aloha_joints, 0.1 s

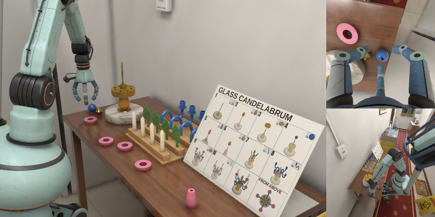R joints -36 17 118 -11 37 -12, 314 243 72, -1 -1 -100, 55 84 -1, 60, tips 0 -38 147, 33 19 147, -33 19 147. Torso joints 175. Base. Camera -538 -1146 669, 65 66 -38, 71 -70 -1
[-0.630, 0.295, 2.067, -0.187, 0.644, -0.218, 0.42, 0.000, -0.038, 0.147, 0.033, 0.019, 0.147, -0.033, 0.019, 0.147, 0.175, 0.000, 0.000, 0.000]

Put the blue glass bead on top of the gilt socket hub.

[-0.629, 0.300, 2.058, -0.188, 0.645, -0.218, 0.42, 0.000, -0.038, 0.147, 0.033, 0.019, 0.146, -0.033, 0.019, 0.147, 0.175, 0.000, 0.000, 0.000]
